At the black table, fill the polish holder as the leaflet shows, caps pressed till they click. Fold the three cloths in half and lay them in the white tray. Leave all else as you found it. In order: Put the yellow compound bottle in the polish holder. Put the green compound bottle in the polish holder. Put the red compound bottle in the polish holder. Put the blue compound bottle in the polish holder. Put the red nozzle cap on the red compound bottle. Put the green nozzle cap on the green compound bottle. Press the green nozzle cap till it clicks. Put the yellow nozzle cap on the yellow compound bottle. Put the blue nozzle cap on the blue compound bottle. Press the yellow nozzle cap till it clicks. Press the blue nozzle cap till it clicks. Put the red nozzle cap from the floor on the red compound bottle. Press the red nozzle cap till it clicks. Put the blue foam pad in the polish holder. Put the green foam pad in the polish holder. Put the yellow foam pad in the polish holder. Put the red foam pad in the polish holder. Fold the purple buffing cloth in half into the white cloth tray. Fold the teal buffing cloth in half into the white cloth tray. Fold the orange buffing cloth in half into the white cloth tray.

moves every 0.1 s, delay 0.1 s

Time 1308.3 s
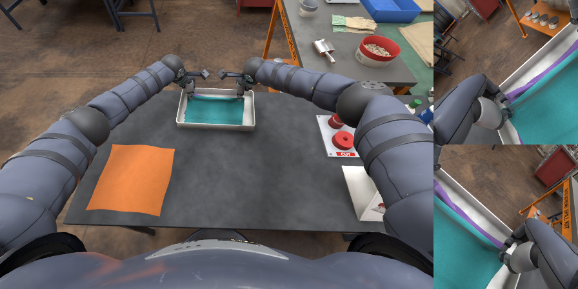C560 R524649394499599488493512599000t515540623i517554624m507545563r490543556l478542551e573573316 L472650397499599489482489402000t515461623i517446624m507455563r490457556l478458551e428585310 E500560

R501503505 L500503505
R500501503
L500500501
hold
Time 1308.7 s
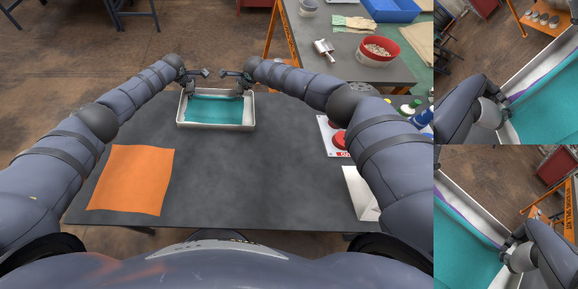C560 R524651397499599487493513599000t515540623i517554624m507545563r490543556l478542551e569574316 L472651400499599488482488402000t515461623i517446624m507455563r490457556l478458551e433584311 E500560

hold
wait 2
Rt503520491i504479490m500500501 Lt503479491i504519491m500500501r500500501l500500501
R500499501t501508496i501492496m500500502r500499502l501499503 L500500501t501492497i501507497m500500502r500502503l501502502
R501499502t500492501i499507501m500499506r500498505l501497505 L500499502t500507501i499492501m499500506r500502505l500501504
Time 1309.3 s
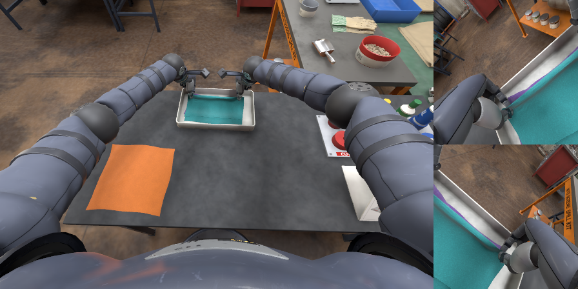C560 R524651397499599488493512599000t515540623i517554624m507545563r490543556l478542551e569574316 L472651400499599488482488402000t515461623i517446624m507455563r490457556l478458551e433584311 E500560

R500500503t500487501i499513501m500499506r500498509l500498504 L500499502t500513502i499487502m499501506r500502508l500502505
R500500502t500486502i498515501 L500499502t500514502i499486502
R499499501t500492501i499508501m500500502l500500502 L500499502t500508501i499492501m500500503r500500504l501500502
R500499501m500500502r500500502 Li499498500m500500502r500500502l501500502
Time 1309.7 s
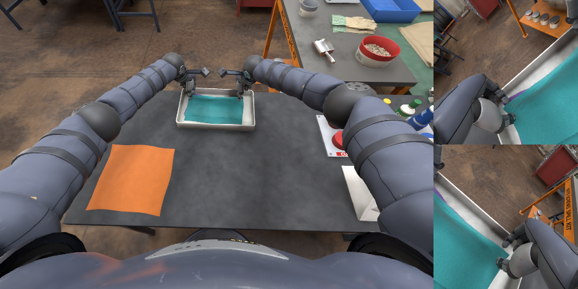C560 R524651398499599487493512599013t515527624i515567625m507544569r490540565l478539556e568574316 L472651401499599488482488402013t515473625i516433626m506456570r490460564l478461557e434584312 E500560

Rm500500502 Lm500500502
Rm500500502l500500502 Lm500500502l500500502
Rm500500502 Lm500500502
Rt500501500m499500502 Lt500499500m500500502
Rl501500501
Rm500500502 Lm500500501
R500498500 L500498500m500500501
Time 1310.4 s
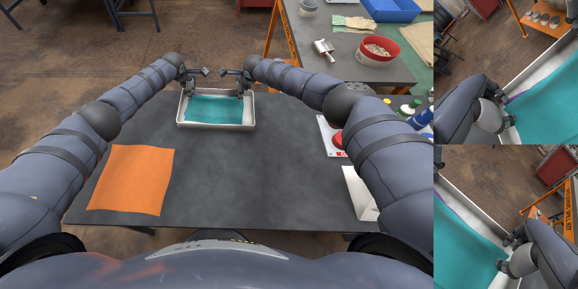C560 R524651398499599488493512599014t515527624i515568626m506544573r490540566l479539559e568574316 L472651401499599488482488402014t515473625i515432626m506456573r490460566l478460559e434584312 E500560

R500495501m500500501 L500496501
R500492501 L500493502
R500491501 L500491501
R501489499501500500500 L500489499
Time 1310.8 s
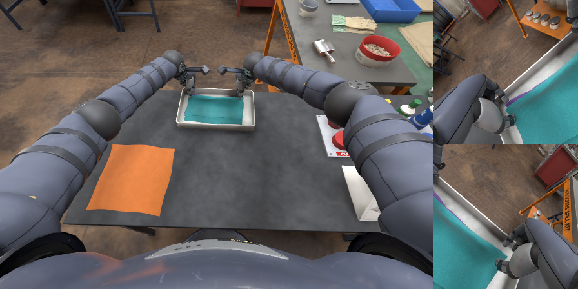C560 R524648399499599488493512599013t515527624i515567626m506544574r490540566l479539559e568573316 L472649402499599488482488402013t515473625i515432626m506456574r490460566l478460559e434583312 E500560

R501488496e511489502 L500488497501499500500
R500488495502500500500e512490501 L499488495
R500488494 L500489494501500500500
R500489493502499500500 L499489494502500500500
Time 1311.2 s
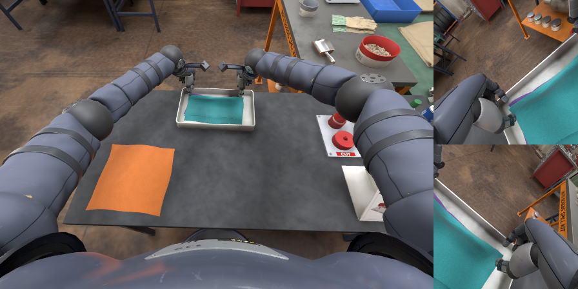C560 R524644398499599490493510599013t515527624i515567626m506544574r490540566l479539559e572570317 L472644400499599489483489402013t515473625i515432626m506456574r490460566l478460559e430582312 E500560

R501489494 L500489494e485497498
R501490494501500500500 L500490494501500500500
R501491495501500500500 L500490495501500500500
R500493496501500500500 L500493496
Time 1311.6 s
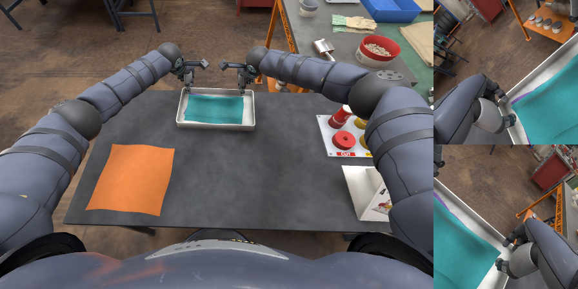C560 R524639395499600492493508599013t515527624i515567626m506544574r490540566l479539559e578567316 L472639398499600492483492402013t515473625i515432626m506456574r490460566l478460559e424581311 E500560

R500494497501500500500 L500495498
L500497499
hold
hold
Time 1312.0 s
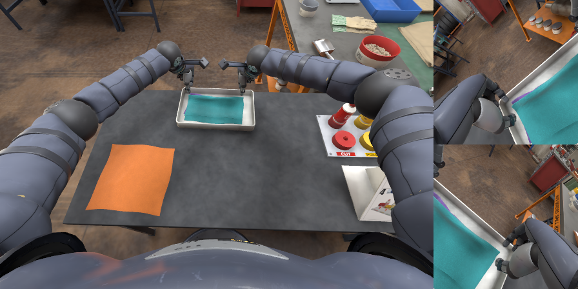C560 R524637394499600493493507600013t515527624i515567626m506544574r490540566l479539559e580566316 L472637397499600492483492402013t515473625i515432626m506456574r490460566l478460559e422581311 E500560

hold
R497499494t500492500i500508500 L497499494501500500500t500508500i500493500
R493497488501500500500t500489500i500510500 L493497488502501500500t500511500i500490500
R488494481502501499500 L487495481502501499500i500492500
R484493475502501499500e506495499 L484493476502501499500
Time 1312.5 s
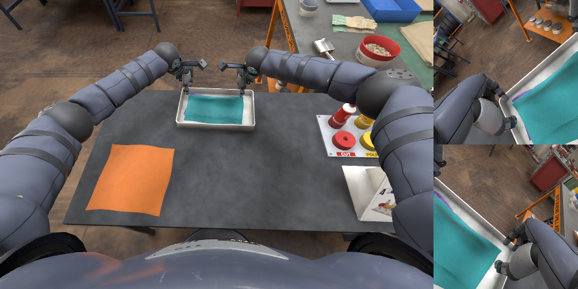C560 R523637392499600494493506600023t515521624i515574626m506544574r490540566l479539559e581566315 L470636395499600494483494402023t515479625i515427626m506456574r490460566l478460559e418582309 E500560

R482492470502500500500e507494499 L481493471502501499500
R481492468502500500500e506495499 L480493468503501500500
R480494468502501500500 L479493468
R478495468502501500500 L478495469502500500500
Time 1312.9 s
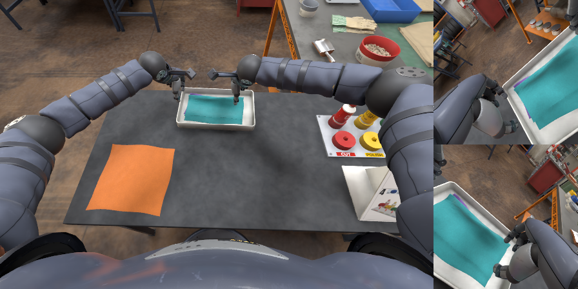C560 R516633380500600497494503600029t515516624i515577626m506544574r490540566l479539559e584564315 L463634383500600498481498402029t515484625i515423626m506456574r490460566l478460559e404583301 E500560

R476498468 L477498470501501499500
R475500469 L476500470501501499500
R474502470500500499500e485504504 L474503471
R474504472e484504504 L474505472
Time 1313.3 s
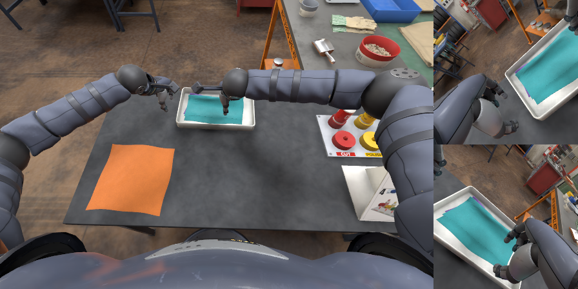C560 R506632366500600500495500600029t515516624i515577626m506544574r490540566l479539559e582566315 L453632370500600501480501402029t515484625i515423626m506456574r490460566l478460559e390583289 E500560

R474506472500500500500e481506504 L474505473
R473507472 L474506473
R473506472 L474506473
R473505472 L473506473e478484472
